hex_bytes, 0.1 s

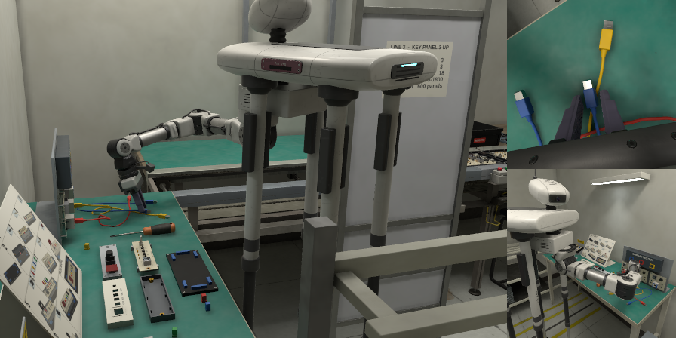R -375 652 1690, 31 95 1, 3 0 -100, 25. Base. Camera 677, 1 28 96, 100 -3 0

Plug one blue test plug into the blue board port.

7F77F9816800800800C65800800800
